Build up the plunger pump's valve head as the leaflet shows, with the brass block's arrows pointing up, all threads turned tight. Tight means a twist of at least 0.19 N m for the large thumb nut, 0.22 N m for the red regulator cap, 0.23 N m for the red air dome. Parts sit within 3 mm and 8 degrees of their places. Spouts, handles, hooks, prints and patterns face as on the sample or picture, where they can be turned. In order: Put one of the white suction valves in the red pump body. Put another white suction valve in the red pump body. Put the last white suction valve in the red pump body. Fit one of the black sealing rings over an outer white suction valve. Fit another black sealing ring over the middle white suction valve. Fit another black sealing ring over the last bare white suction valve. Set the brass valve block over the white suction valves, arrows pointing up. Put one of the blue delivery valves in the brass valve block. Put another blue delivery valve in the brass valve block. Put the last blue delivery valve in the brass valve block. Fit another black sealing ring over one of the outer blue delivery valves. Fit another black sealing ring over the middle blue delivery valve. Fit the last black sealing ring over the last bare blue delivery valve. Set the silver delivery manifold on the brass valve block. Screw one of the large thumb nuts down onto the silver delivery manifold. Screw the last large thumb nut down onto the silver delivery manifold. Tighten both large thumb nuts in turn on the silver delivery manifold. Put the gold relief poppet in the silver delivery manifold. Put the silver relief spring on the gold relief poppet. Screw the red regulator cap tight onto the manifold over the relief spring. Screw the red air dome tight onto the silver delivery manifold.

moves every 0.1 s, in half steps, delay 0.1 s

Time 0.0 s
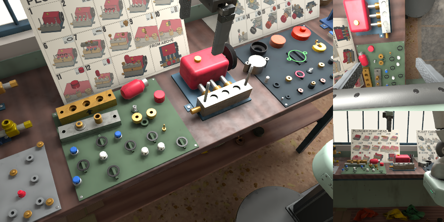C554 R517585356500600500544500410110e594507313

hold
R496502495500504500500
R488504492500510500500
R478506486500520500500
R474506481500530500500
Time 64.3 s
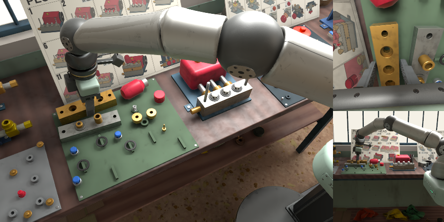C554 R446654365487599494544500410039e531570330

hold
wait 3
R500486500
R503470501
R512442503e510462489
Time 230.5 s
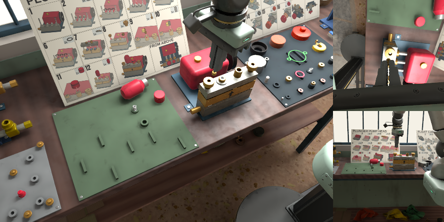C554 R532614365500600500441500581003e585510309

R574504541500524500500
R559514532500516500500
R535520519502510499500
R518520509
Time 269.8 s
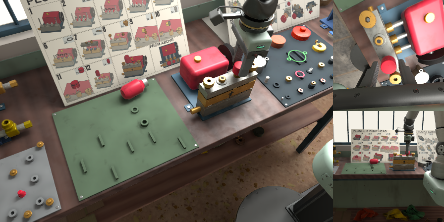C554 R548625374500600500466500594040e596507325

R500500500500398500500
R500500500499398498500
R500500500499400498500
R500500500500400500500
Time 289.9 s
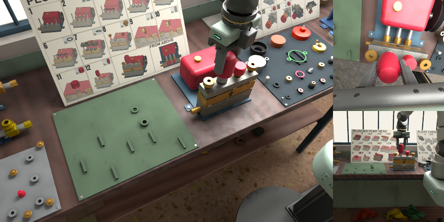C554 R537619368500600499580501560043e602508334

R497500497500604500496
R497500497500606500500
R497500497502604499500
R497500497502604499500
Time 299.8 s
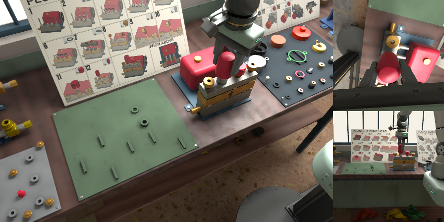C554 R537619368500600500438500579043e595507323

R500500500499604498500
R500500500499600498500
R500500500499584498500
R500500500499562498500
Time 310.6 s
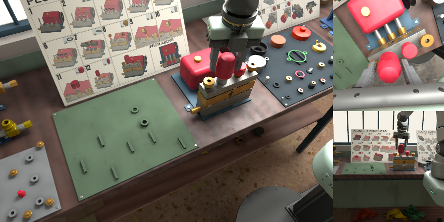C554 R537620368500600499597500522052e600508332

R500500500501466502500
hold
R499500498500500500500
R500500500
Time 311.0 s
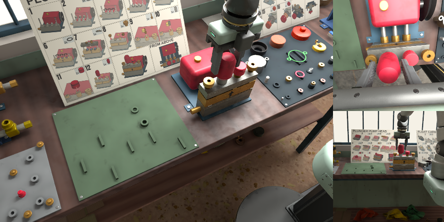C554 R537620368499600499590501543052e601508332

R500500500500500500488
hold
hold
hold
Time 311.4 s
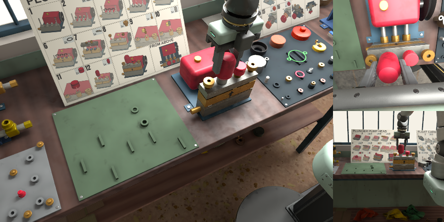C554 R537620368500600499590501543043e601508332

R500500500500506500496
R500500500500528500500
R500500500500556500500
R500500500500580500500
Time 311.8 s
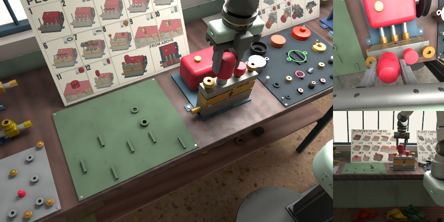C554 R537620368499600499596501528043e601508332

R500500500500594500500
R500500500500600500500e500500496
R500500500500602500500
R498500501500602500500
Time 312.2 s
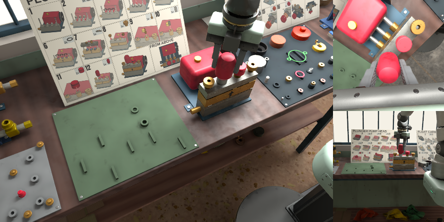C554 R537620368499600499586501449043e600508330

R498500501500602500500
R498500501500602500500
R498500501502602499500
R498500501502602499500
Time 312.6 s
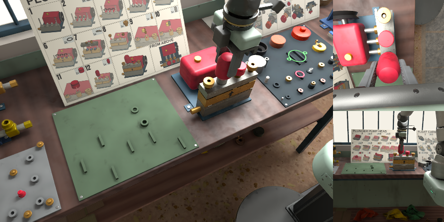C554 R537620368499600500534500406043e599507329

R498500501502602499500
R498500501502602499500
R498500501502602499500
R498500501502602499500
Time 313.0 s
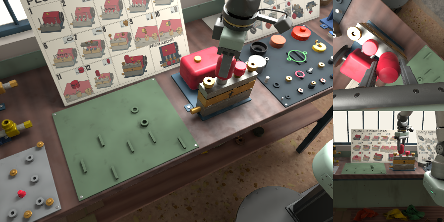C554 R537620368499600500448500414043e597507326

R498500501502602499500
R498500501502602499500e497500499
R498500501502602499500
R501500502501602497500
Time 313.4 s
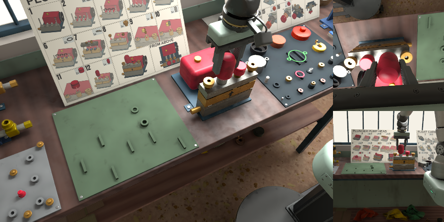C554 R537620368500600500406500467043e597507326

R501500502501602497500
R500500500501602497500
R500500500501604497500
R500500500501608497500
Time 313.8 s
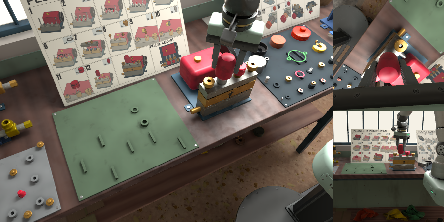C554 R537620368500600499413500549044e595508324

R500500500501606497500
R500500500500592496500
R500500500500574496496
R500500500500558496500
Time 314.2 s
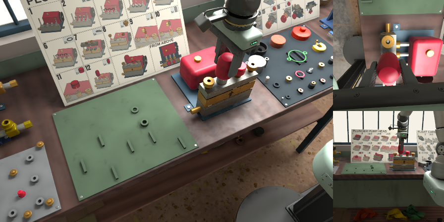C554 R537620368499600499461500592043e595508323

R500500500500544496496
R500500500500528496500
hold
hold
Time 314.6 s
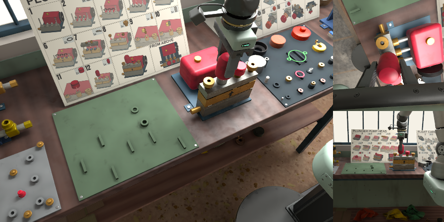C554 R537620368500600500478500598044e594508322

hold
hold
R503500501499506498517
hold
R500500500
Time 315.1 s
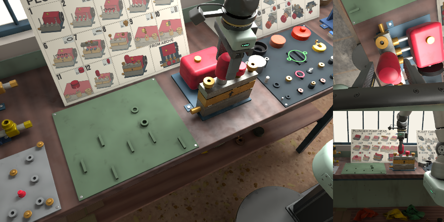C554 R537620368501600500480501598060e594508322

hold
R500494500
R500484500
R500468500
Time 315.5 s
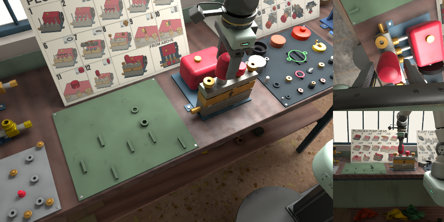C554 R537618368501600499481501598060e594507322

R500448500
R500438500
R500436500
R500446500
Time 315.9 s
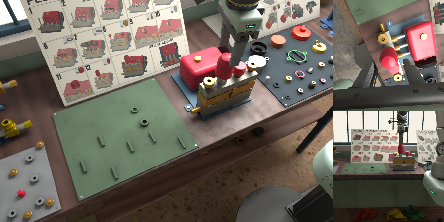C554 R537605368501600500481501598060e601506320

R500462500
R500480500
hold
hold
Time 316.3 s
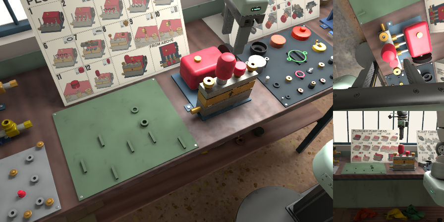C554 R537600368501600500481501598060e603505319

R500500500
hold
hold
hold
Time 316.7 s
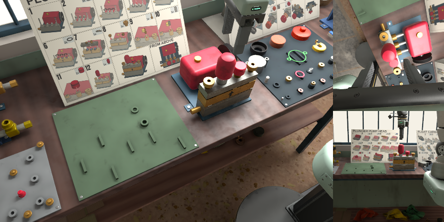C554 R537600368501600499481501598060e603505319

hold
hold
hold
hold
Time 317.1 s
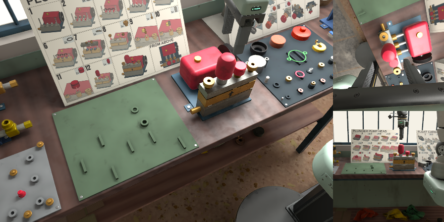C554 R537600368501600500481501598060e603505319

done
